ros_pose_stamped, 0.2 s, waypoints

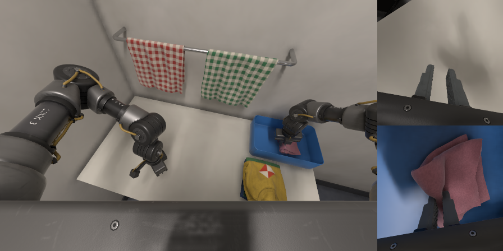R 484 -539 38, 0 -27 -96, -26 -93 26, 10. L 314 132 131, -1 0 -100, 83 56 0, 22. Base. Head 0 56. Camera 121 0 758, 56 0 -83, 0 -100 0
right_pose: {position: {x: 0.4842, y: -0.5390, z: 0.0378}, orientation: {x: 0.982, y: -0.132, z: 0.016, w: 0.134}}
right_gripper: {position: 0.0101}
left_pose: {position: {x: 0.3141, y: 0.1317, z: 0.1315}, orientation: {x: -0.467, y: -0.884, z: 0.001, w: 0.003}}
left_gripper: {position: 0.0224}
base: {forward: 0.0000, left: 0.0000, turn_left: 0.000}
head: {pan: 0.001, tilt: 0.977}

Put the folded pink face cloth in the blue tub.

right_pose: {position: {x: 0.4844, y: -0.5391, z: 0.0376}, orientation: {x: 0.982, y: -0.132, z: 0.012, w: 0.135}}
right_gripper: {position: 0.0461}
left_pose: {position: {x: 0.3143, y: 0.1315, z: 0.1314}, orientation: {x: -0.467, y: -0.884, z: 0.001, w: 0.003}}
base: {forward: 0.0002, left: 0.0000, turn_left: 0.000}
